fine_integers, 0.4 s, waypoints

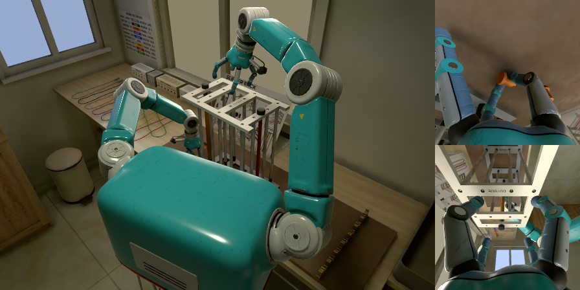R 429 92 509, 12 36 -92, -47 84 27, 100, tips 0 -57 123, 57 0 123, 0 57 123, -56 0 123. L 515 331 32, 7 -1 -100, 24 97 0, 10, tips 0 10 123, 96 0 109, 0 -14 124, -94 0 111. Base. Camera -402 -321 946, 69 40 -61, 48 -88 -3
42866,9175,50942,-6831,28147,4911,9973,0,-5660,12319,5666,0,12329,0,5652,12329,-5643,0,12299,51510,33150,3172,3765,30500,-88,1010,0,952,12334,9565,0,10902,0,-1398,12425,-9406,0,11050,0,0,0

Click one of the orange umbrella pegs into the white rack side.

42897,9202,50938,-6830,28150,4908,9991,0,-5679,12316,5703,0,12324,0,5626,12299,-5717,0,12269,51567,33268,4802,3876,30426,-26,0,0,-34,11806,8729,0,11564,0,114,11636,-8707,0,11642,1,-1,2
